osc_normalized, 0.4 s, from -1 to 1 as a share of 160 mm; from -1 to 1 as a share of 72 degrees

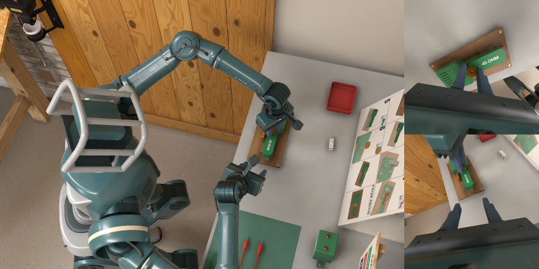R 449 -48 109, 44 56 -70, 79 -61 1, 50. L 542 98 59, -2 0 -100, -91 -41 2, 24. Base. Camera 312 -677 1532, 0 48 -88, 98 -15 -8

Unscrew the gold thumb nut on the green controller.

[0.000, 0.000, 0.000, 0.000, 0.000, 0.000, 0.09, 0.002, 0.000, 0.001, -0.001, -0.001, -0.095, 0.34, 0.000, 0.000, 0.000]
